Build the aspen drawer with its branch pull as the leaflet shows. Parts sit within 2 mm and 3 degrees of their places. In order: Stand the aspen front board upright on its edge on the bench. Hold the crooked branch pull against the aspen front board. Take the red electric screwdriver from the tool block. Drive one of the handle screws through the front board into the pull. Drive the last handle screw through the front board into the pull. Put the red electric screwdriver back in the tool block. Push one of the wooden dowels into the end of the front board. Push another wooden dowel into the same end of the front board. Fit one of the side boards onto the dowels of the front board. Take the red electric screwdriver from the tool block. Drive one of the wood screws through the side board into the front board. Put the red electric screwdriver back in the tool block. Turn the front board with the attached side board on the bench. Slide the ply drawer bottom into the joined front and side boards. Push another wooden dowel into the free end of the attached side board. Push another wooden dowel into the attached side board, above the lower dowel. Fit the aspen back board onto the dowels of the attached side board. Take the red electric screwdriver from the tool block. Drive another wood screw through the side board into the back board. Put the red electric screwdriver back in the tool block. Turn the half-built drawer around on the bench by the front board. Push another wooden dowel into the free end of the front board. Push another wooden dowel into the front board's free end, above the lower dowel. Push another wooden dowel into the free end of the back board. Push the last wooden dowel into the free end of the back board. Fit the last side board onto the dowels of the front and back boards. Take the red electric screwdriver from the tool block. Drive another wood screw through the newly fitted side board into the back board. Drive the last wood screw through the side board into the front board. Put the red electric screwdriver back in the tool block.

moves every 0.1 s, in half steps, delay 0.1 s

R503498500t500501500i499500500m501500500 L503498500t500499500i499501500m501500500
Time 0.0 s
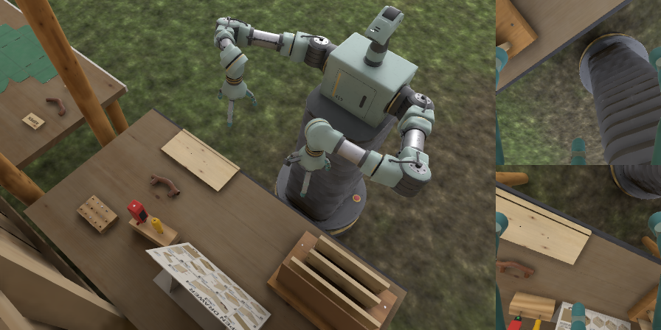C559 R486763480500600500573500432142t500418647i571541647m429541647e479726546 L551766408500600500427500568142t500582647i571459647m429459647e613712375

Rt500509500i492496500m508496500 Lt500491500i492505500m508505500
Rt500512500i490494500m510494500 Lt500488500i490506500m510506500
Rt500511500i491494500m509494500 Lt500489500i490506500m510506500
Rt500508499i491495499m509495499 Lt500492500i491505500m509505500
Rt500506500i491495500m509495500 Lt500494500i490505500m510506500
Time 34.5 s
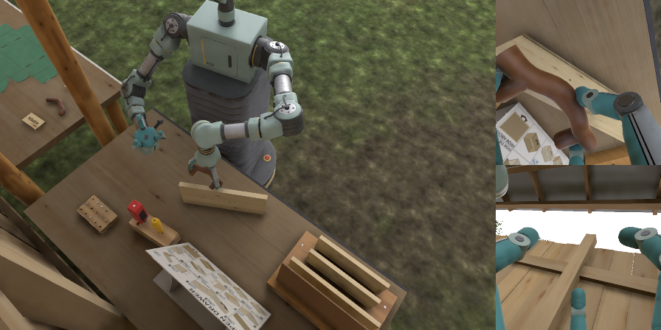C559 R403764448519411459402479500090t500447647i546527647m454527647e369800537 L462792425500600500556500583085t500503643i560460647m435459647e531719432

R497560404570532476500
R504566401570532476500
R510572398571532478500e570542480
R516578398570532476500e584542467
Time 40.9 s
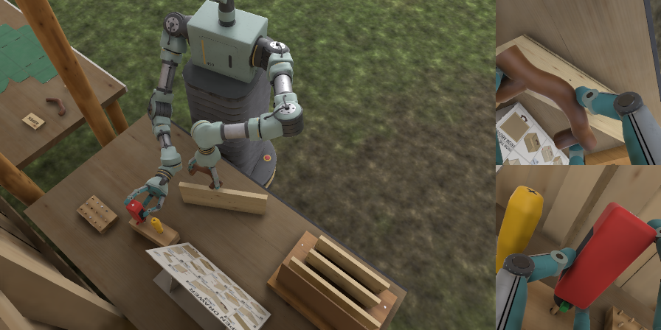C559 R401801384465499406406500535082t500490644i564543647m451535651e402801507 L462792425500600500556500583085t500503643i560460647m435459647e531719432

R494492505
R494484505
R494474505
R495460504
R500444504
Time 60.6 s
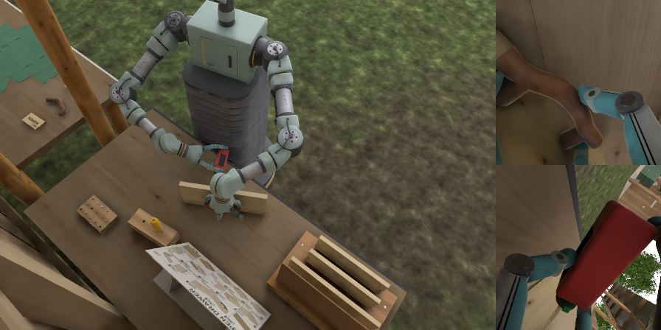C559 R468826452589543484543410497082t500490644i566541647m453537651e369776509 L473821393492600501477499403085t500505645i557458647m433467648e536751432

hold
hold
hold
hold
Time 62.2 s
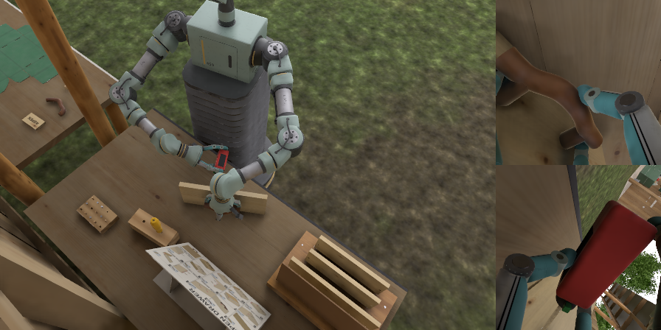C559 R468826452589543485543410496082t500490644i566541647m453537651e369776509 L473821393491600501477499403085t500505645i557458647m433467648e536751432

hold
hold
hold
R496494491
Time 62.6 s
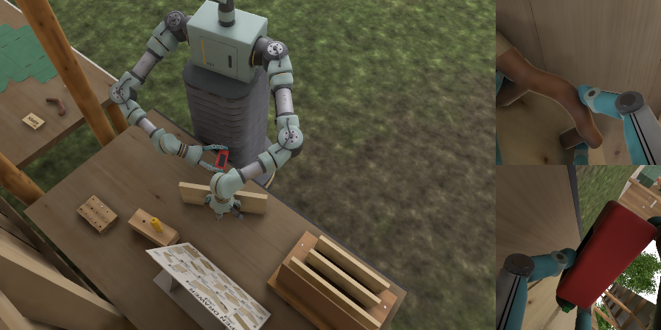C559 R468826452589543485543410496082t500490644i566541647m453537651e369776509 L473821393491600501477499403085t500505645i557458647m433467648e536751432

hold
hold
hold
hold
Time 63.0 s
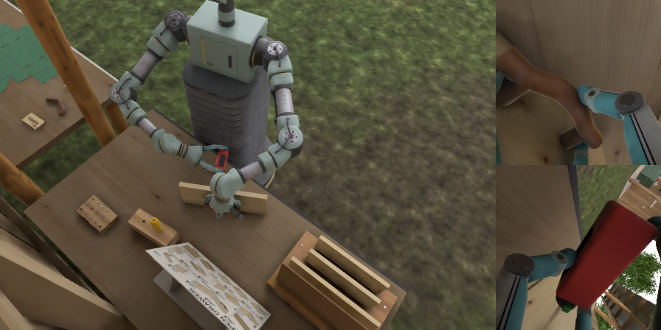C559 R468826452589543485543410497082t500490644i566541647m453537651e369776509 L473821393491600501477499403085t500505645i557458647m433467648e536751432

R497492493
hold
R497492493
hold
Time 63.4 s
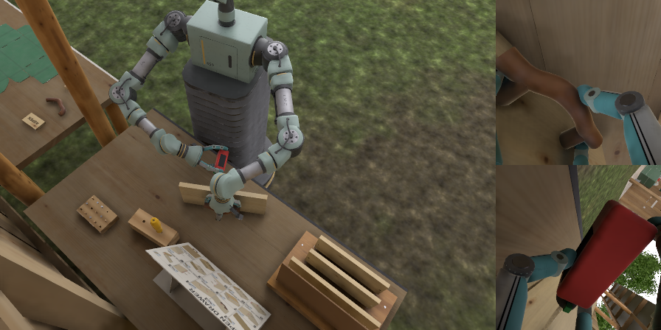C559 R467826452589543484543410496082t500490644i566541647m453538651e369776508 L473821393491600501477499403085t500505645i557458647m433467648e536751432

R496492491
hold
hold
R497492493
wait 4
R496492491
hold
hold
R497492493
hold
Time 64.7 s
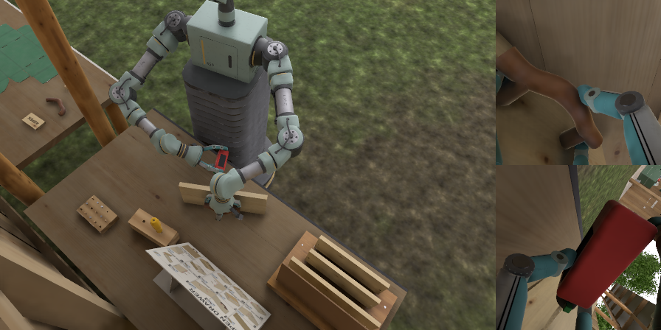C559 R467826452589543485543410496082t500490644i566541647m453538651e369776508 L473821393491600501477499403085t500505645i557459647m433467648e536751432

hold
hold
R496492491
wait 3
R497492495 L499500512504500500500
R496490497 L498500510503498501500
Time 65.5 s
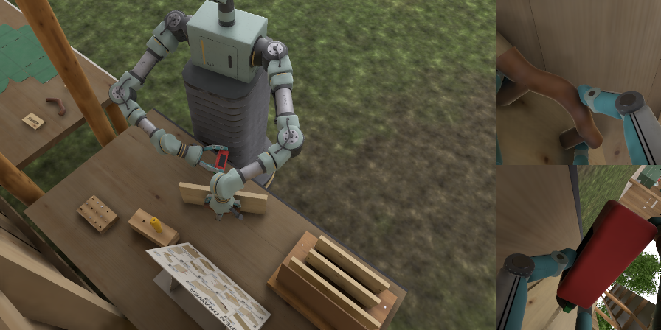C559 R467826452589543485543410496082t500491644i566541647m453538651e369776508 L473821393491600501477499403085t500505645i557459647m433467648e536751432

R498490501499500498500 L498500505503494501500
R497492504 L497498504502492499500
R499492507501498497500 L498498501502492499500
R500494509 L498498501500492500500
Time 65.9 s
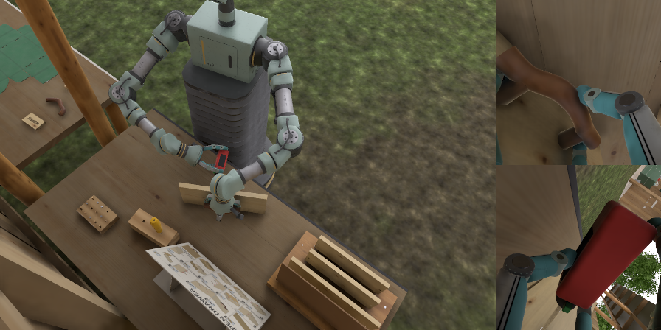C559 R467825452589543485543410496082t500490644i565542648m453537651e369776508 L473821393491600502481500402084t500505644i558460647m434464648e536751432

hold
L500498500
hold
hold
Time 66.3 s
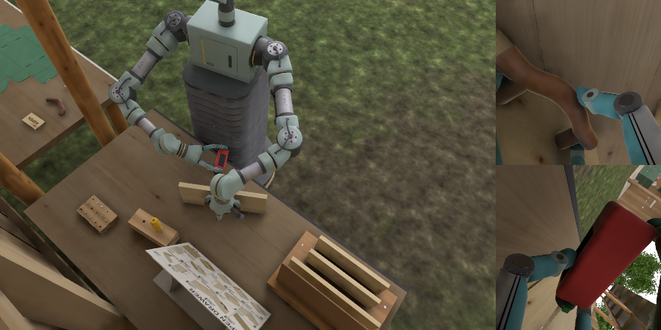C559 R467825452589543485542410496082t500490644i564542648m452537651e369776509 L473821393491600502483500401084t500503644i559460647m435461647e535752432

hold
hold
R501496506498498501500
R501496513
R503496525
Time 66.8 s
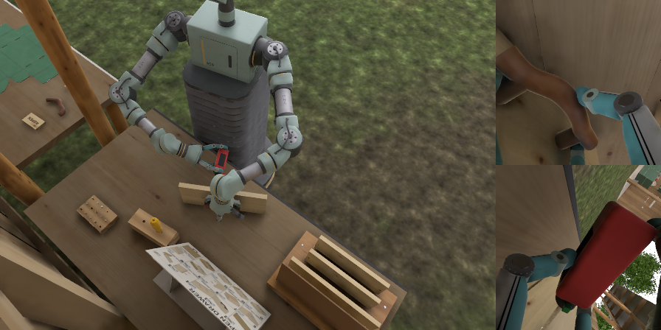C559 R467825453589543486542410496082t500490644i564542648m452537651e369776509 L473821392491600502483500401084t500503644i559460647m435461647e535752432

R501494535
R493492545500498496500
R476486553502496490500
R444474550504490480500
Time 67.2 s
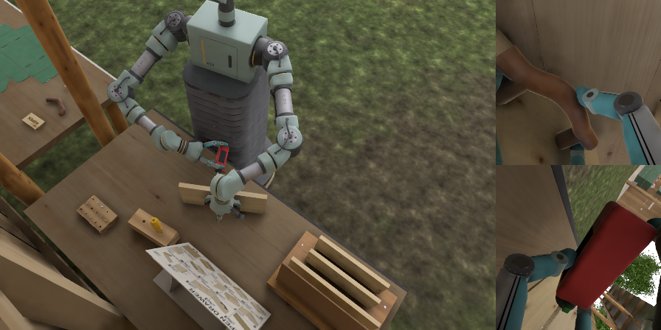C559 R467825457590542486542409497082t500490644i564542648m452537651e367775510 L473821392491600502483500401084t500503644i559460647m435461647e535752432

R411460546508484470500
R384446539509478458500
R370432534513476448500 L499498503
R365420528515478438500
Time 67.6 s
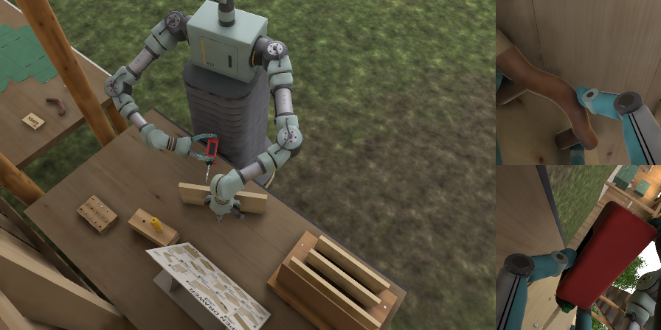C559 R455820464595529495529404496082t500490644i564542648m452537651e361779520 L473821392491600501483500401084t500503644i559460647m435461647e535752432

R367410522517482432500
R373404515520488429500
R378400508523492425500
R385400501524498425500
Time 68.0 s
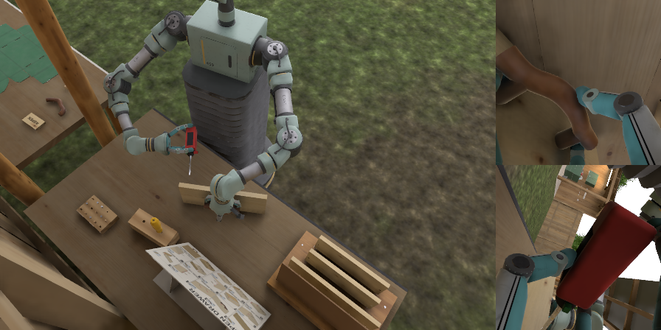C559 R436807468600497505497401488082t500490644i564542648m452537651e358781527 L473821392491600502483500401084t500503644i559460647m435461647e535752432

R391402494526502424500
R398408486529508425500
R402412480531512426500
R407420471532518427500
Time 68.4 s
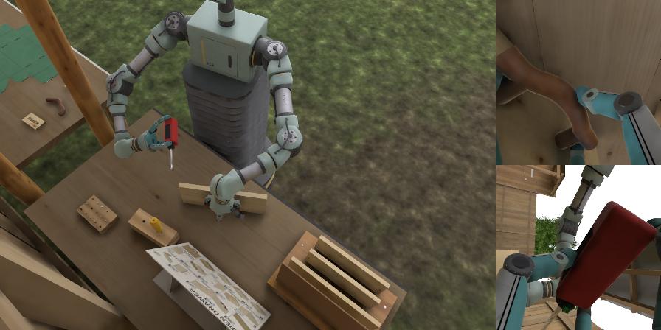C559 R419792466591459501461411476082t500491644i564542648m452537651e359784529 L473821392491600502483500401084t500503644i559460647m435461647e535752432

R409426465534522431500
R410434458535526433500
R412442453537530437500
R414450448537532438500
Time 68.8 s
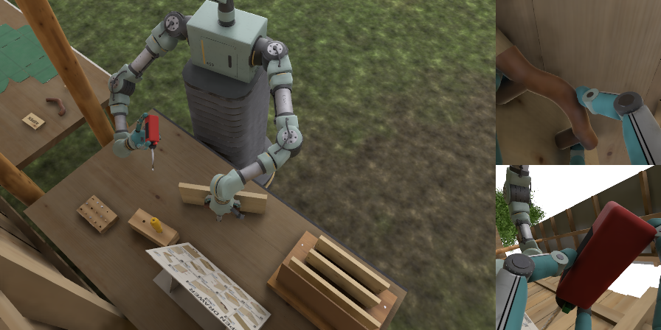C559 R405780460570431482430436468082t500491644i564542648m452537651e360788533 L472821392491600502483500401084t500503644i559460647m435461647e535752432

R416458442541536441500
R418468439543538445500
R419476436546542448500
R422484433548544451500e488500530
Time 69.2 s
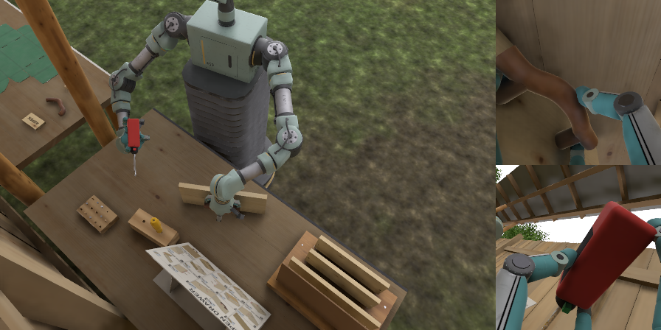C559 R391774451542420456409467474082t500491644i564542648m452537651e359791539 L472821392491600501483500401084t500503644i559460647m435461647e535752432

R426492431549544455500
R429498427551544458500
R432504426553546462500
R436510424555548466500
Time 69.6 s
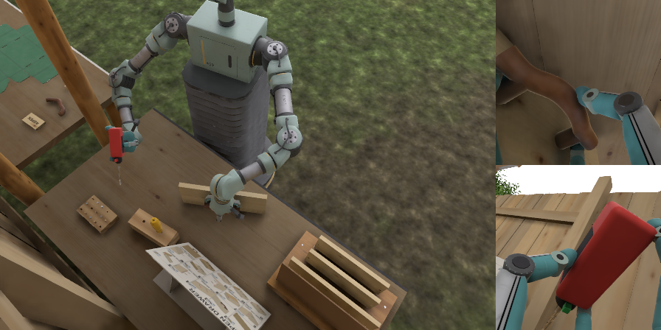C559 R378773439510428431401495491082t500491644i564542648m452537651e357791544 L472821392491600502483500401084t500503644i559460647m435461647e535752432

R440516424556548469500
R445520424556548474500e521514475
R447520421555548476500e525508455
R453520418557550480500e530502431
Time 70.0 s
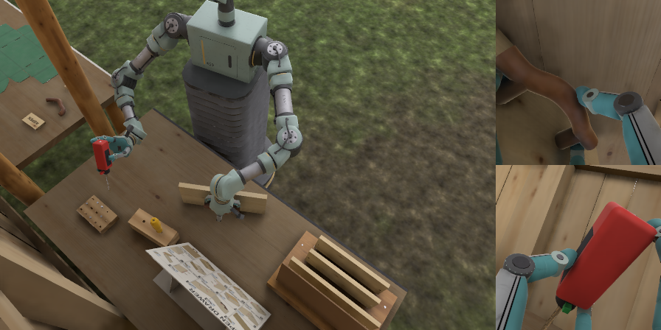C559 R367777427480451415402510517082t500491644i564542648m452537651e359793544 L472821392491600501483500401084t500503644i559460647m435461647e535752432

R455516413556552483500e536494408
R459514407556554487500e548486385
R461512403553556491500e560476368
R468508409546552494500
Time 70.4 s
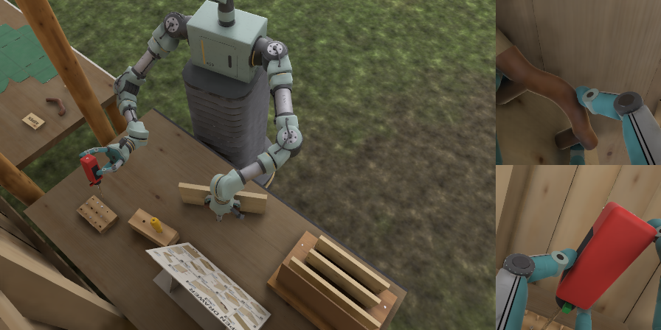C559 R359781414453478415412511546082t500491644i564542648m452537651e363793534 L472821392491600501483500401084t500503644i559460647m435461647e535752432

R476508421538546496500
R485512445528534498500
R494516468
R498516486
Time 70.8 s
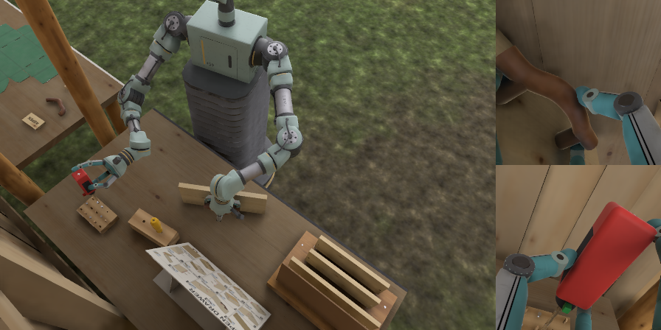C559 R354784403434495425425502566082t500491644i564542648m452537651e373789516 L472821392491600502483500401084t500503644i559460647m435461647e535751432

R498514496503504501500
hold
R501502502
hold
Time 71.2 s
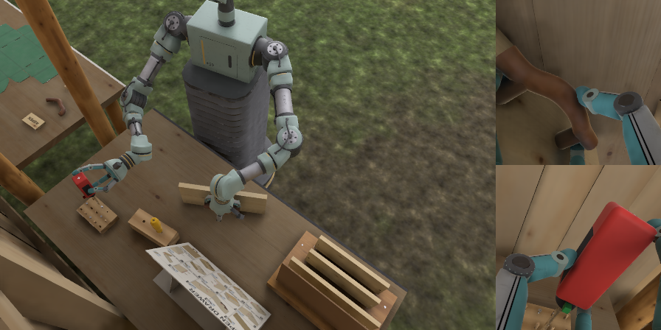C559 R354787402431497427427501569082t500491644i564542648m452537651e376789513 L472821392491600502483500401084t500503644i559460647m435461647e535751432

hold
hold
hold
R500498504
R500504504
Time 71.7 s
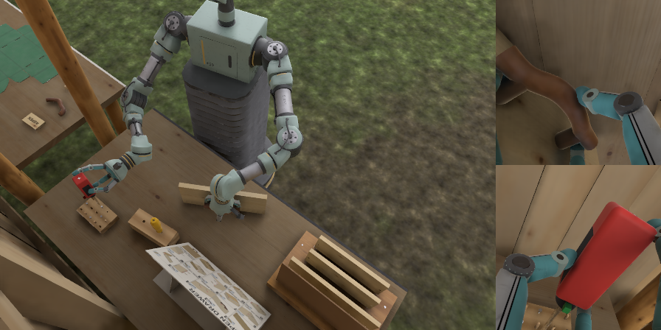C559 R354787401431497427427501569082t500491644i564542648m452537651e376790513 L472821392491600502483500401084t500503644i559460647m435461647e535752432

R501510506
R501516506
R501516506
R501516506
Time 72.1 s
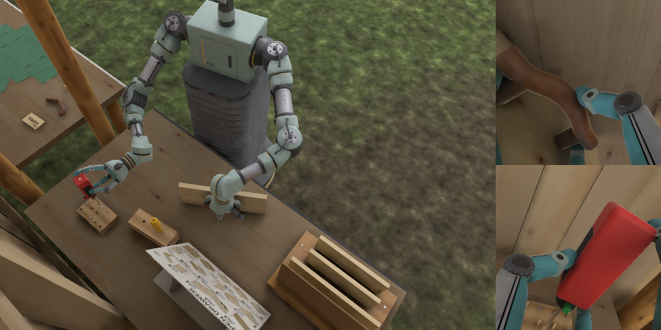C559 R354789402431497427427501569082t500491644i564542648m452537651e376790513 L472821392491600502483500401084t500503644i559460647m435461647e535752432

R501512506
R502512504
R502510504
R501510502
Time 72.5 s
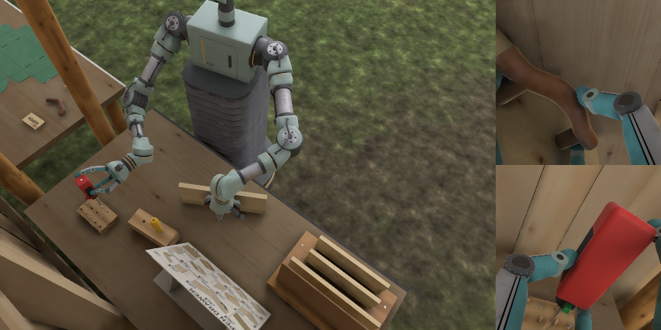C559 R354792402432497427427501569082t500491644i564542648m452537651e377791514 L472821392491600502483500401084t500503644i559460647m435461647e535752432

hold
R499506503
hold
hold
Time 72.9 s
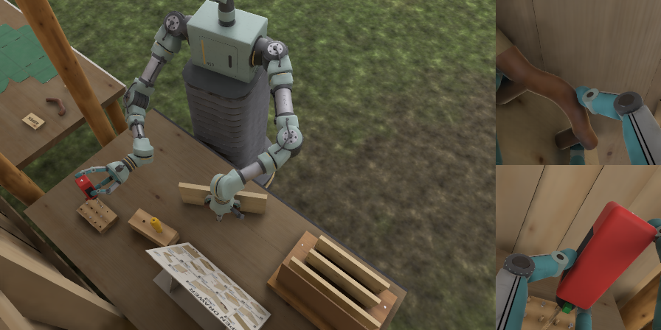C559 R354792402432496427427500568082t500491644i564542648m452537651e377792514 L473821392491600501483500401084t500503644i559460647m435461647e535752432

hold
hold
R500502504
hold
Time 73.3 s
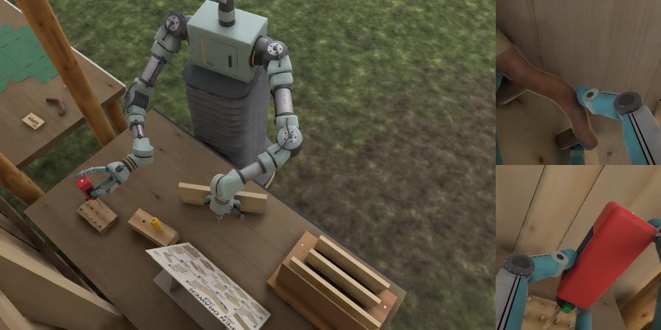C559 R354793402432497427427500568082t500491644i564542648m452537651e378792514 L473821392491600501483500401084t500503644i559460647m435461647e535752432

hold
hold
hold
R499498503
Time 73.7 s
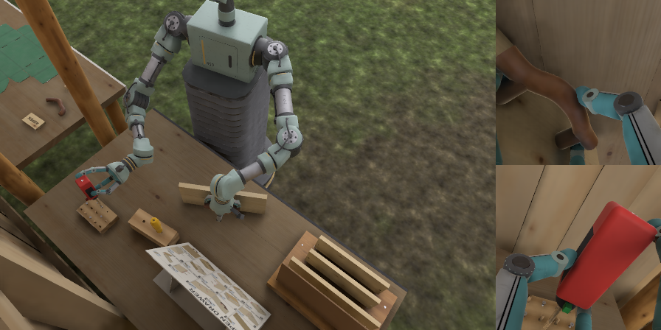C559 R354793402432496427427500568082t500491644i564542648m452538651e377792514 L473821392491600501483500401084t500503644i559460647m435461647e535752432

R499494503
R499488503
R500480504
R500472504
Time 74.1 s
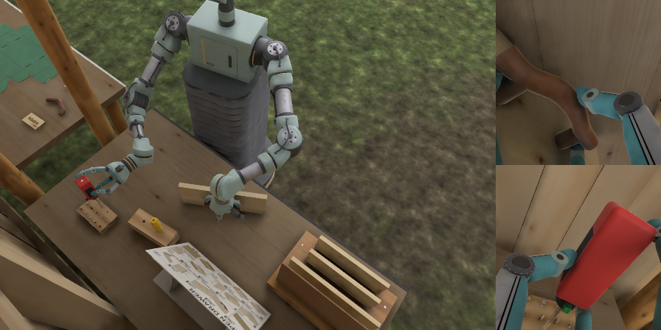C559 R354793402432497427427500569082t500491644i564542648m452537651e377792514 L472821392491600502483500401084t500503644i559460647m435461647e535752432

R500464504
R500462504
R502458504e489482490
R502454504
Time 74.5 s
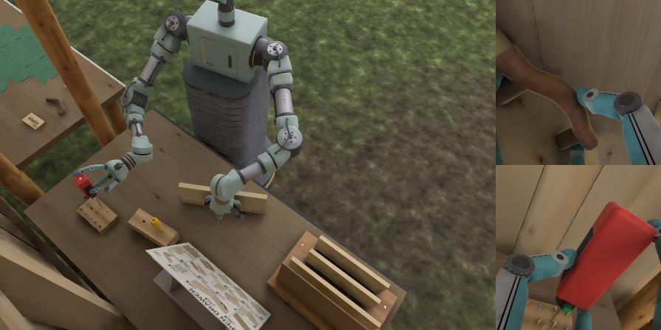C559 R354789402431497427427501569082t500491644i564542648m452537651e376791514 L472821392491600502483500401084t500503644i559460647m435461647e535752432

R503448505496498502500
R509444515486496507500
R517442527474490510500
R525444544457486518500
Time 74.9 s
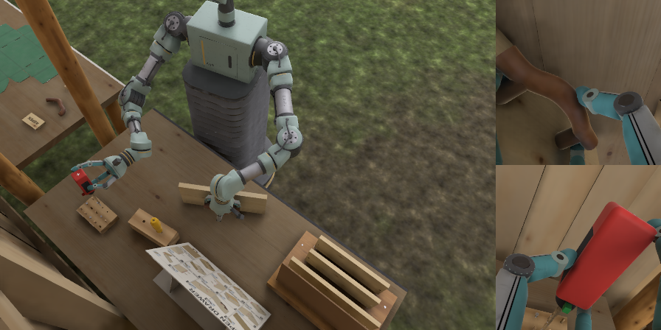C559 R355782403432494427426502568082t500491644i564542648m452537651e374789514 L472821392491600502483500401084t500503644i559460647m435461647e535752432

R533446557446480521500
R541448565436476523500
R547452568432472525500e489526547
R555454569433470527500e491518537
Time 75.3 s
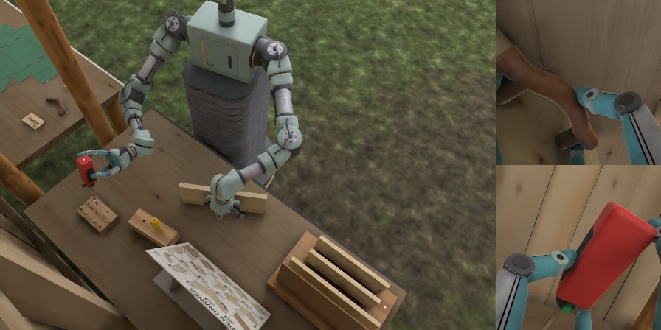C559 R359773411441468426420511559082t500491644i564542648m452538651e372793520 L472821392491600502483500401084t500503644i559460647m435461647e535752432

R556458569434468529500e492510526
R561462569435466531500e496506515
R563466568436464532500
R566472566436462534500
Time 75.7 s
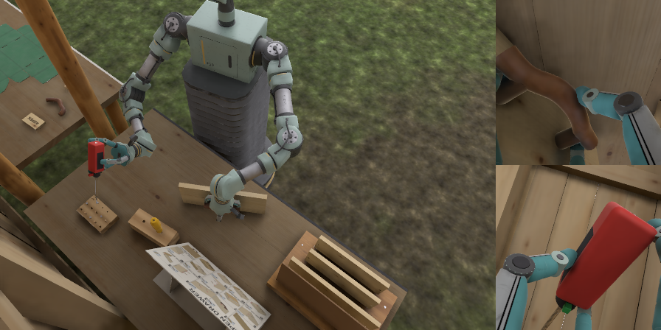C559 R368767421459436434410516540082t500491644i564542648m452538651e370795526 L472821392491600501483500401084t500503644i559460647m435461647e535752432

R568476565437460536500
R572482564441460539500
R574486563443458540500
R577494561447458542500
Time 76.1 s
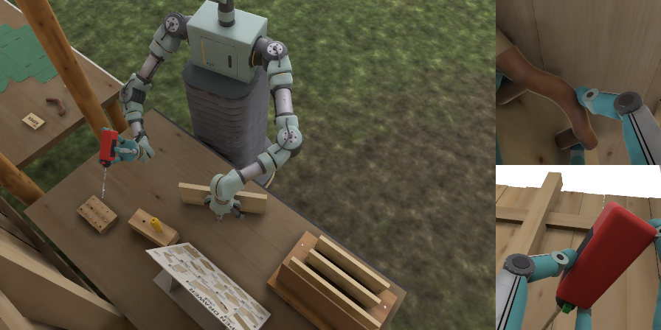C559 R379763431484413453402508518082t500491644i564542648m452538651e371796526 L472821392491600502483500401084t500503644i559460647m435461647e535752432

R579500560449458546500
R582506557450460550500
R584512556454460552500
R587520554457462555500
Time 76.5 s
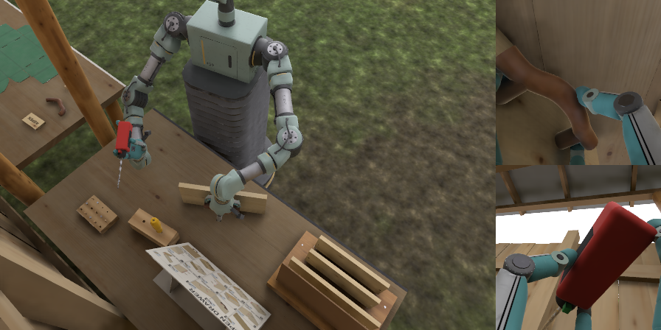C559 R391763440514404477401487497082t500491644i564542648m452538651e374795521 L472821392491600502483500401084t500503644i559460647m435461647e535752432

R588526552461462558500
R587532550464466561500
R589538549468468564500
R590542546470470567500
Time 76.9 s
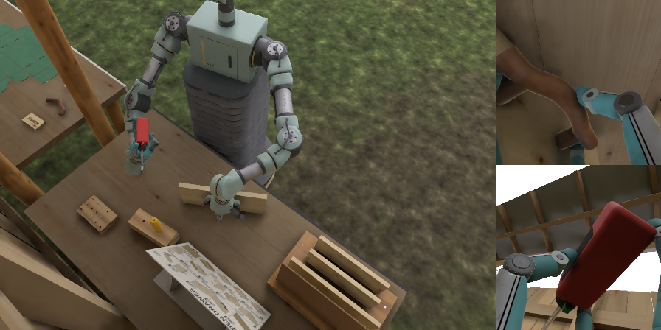C559 R405769448544410501412456484082t500491644i564542648m452537651e379793514 L472821392491600502483500401084t500503644i559460647m435461647e535752432

R594548544472474568500
R595554544476478571500
R599558542477482573500
R602564543480488576500
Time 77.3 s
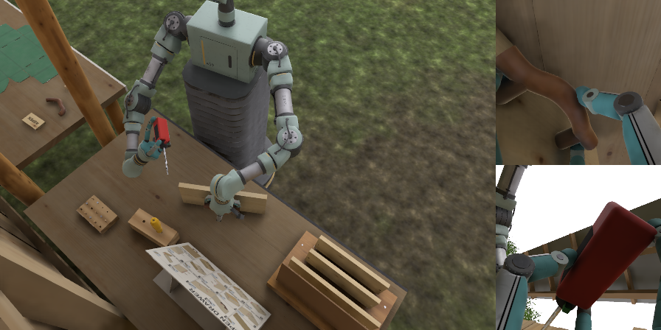C559 R420777455571432519435427481082t500491644i564542648m452537651e381790509 L472821392491600502483500401084t500503644i559460647m435461647e535752432

R605568539481494577500
R608574538483502576500
R611578534485508576500
R618580531486514575500
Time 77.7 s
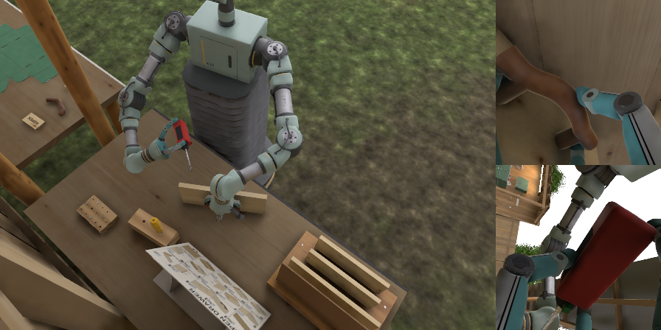C559 R436789461590467527469406488082t500491644i564542648m452537651e375787511 L472821392491600502483500401084t500503644i559460647m435461647e535752432

R624580528489520571500
R630580523489526567500
R632578518491530562500
R636574512491534555500
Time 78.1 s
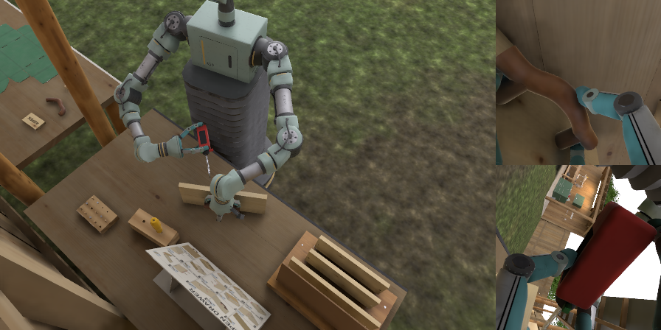C559 R455804464598504520505400495082t500491644i564542648m452537651e370787516 L472821392491600502483500401084t500503644i559460647m435461647e535752432

R639570505492536548500
R641566500492538544500
R641562496493536536500
R628554491494532529500
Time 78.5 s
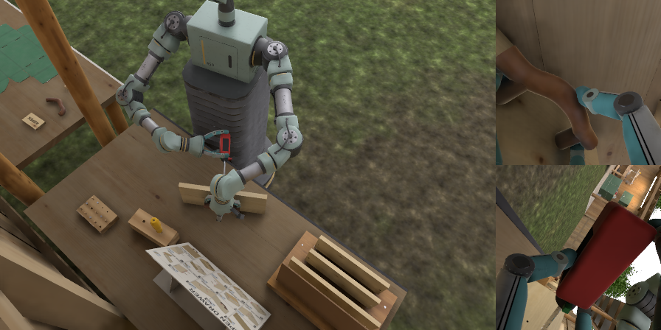C559 R475817464595531502531405495082t500491644i564542648m452537651e371788515 L472821392491600502483500401084t500503644i559460647m435461647e535752432

R608542485495528522500e557474429
R576528478e547476440
R544512475497512508500e536482459
R520504477e523494478
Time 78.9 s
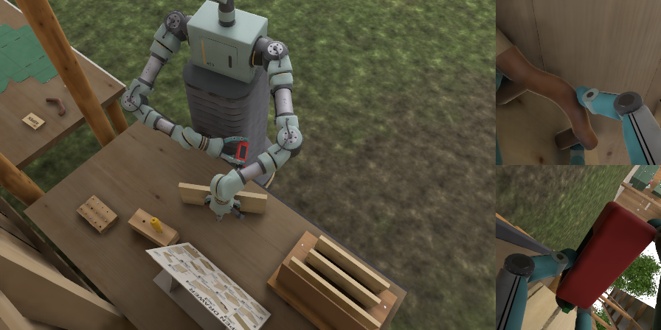C559 R491824461590542489541409493082t500491644i564542648m452537651e379785506 L473821392491600502483500401084t500503644i559460647m435461647e535752432

R505498482e514500491
Re509502496
hold
hold
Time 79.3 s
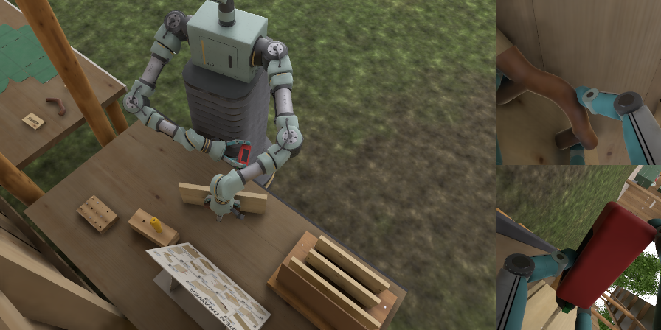C559 R492825458589543487542410492082t500491644i564542648m452537651e382784503 L473821392491600502483500401084t500503644i559460647m435461647e535752432

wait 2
R500496500
R499494498
R499494494
R498492492
R498492490
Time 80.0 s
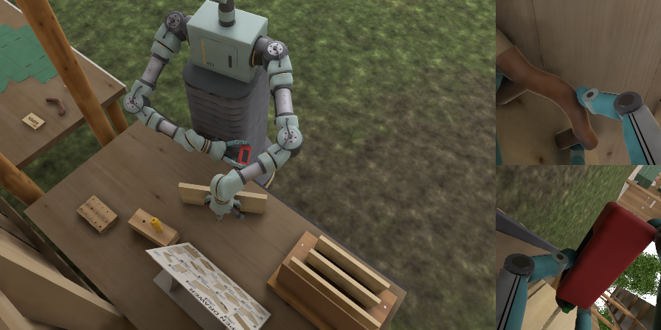C559 R492825457589543487542410492082t500491644i564542648m452537651e382784503 L473821392491600502483500401084t500503644i559460647m435461647e535752432

R498492490
R498494490
R498494492
R499494494
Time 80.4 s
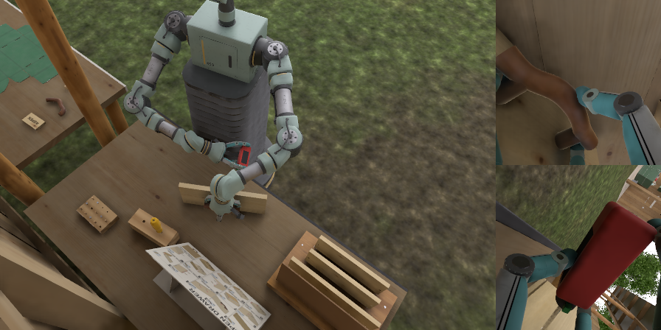C559 R492824456589543487542410492082t500491644i564542648m452537651e383784502 L473821392491600502483500401084t500503644i559460647m435461647e535752432

R500494496
R498494496
R497496495
R497496493
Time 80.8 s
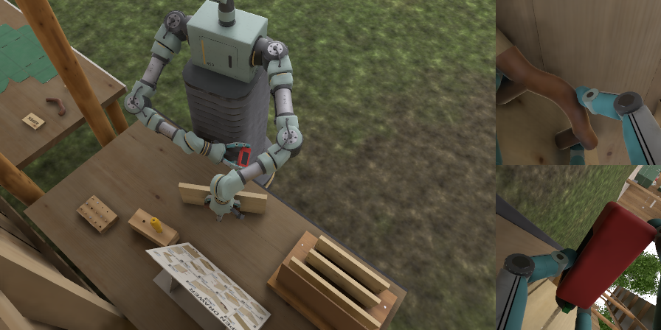C559 R492824454589543487542410492082t500491644i564542648m452537651e383784502 L473821392491600502483500401084t500503644i559460647m435461647e535752432

R498496492
R498496490
R498496490
R496496491
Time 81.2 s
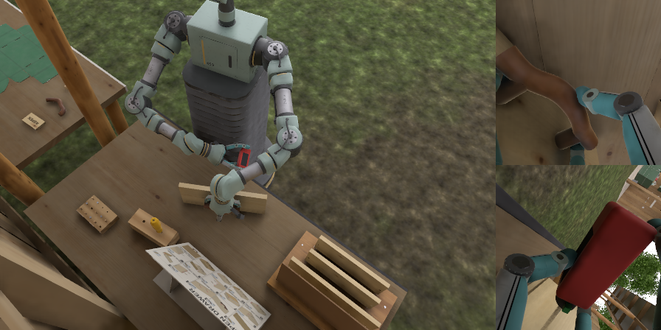C559 R492824453589543487542410492082t500491644i564542648m452537651e384784502 L473821392491600502483500401084t500503644i559460647m435461647e535752432

R497496493
hold
hold
hold
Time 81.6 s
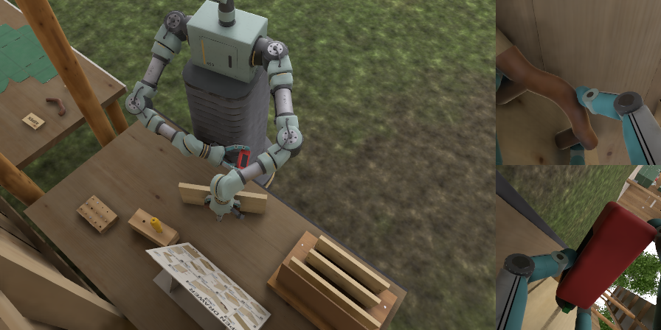C559 R491824451589543487542410492082t500491644i564542648m452537651e385784502 L473821392491600502483500401084t500503644i559460647m435461647e535752432

hold
R498494501
R497496499
R496496497
R496496497
R496496497 L500498504500498500500
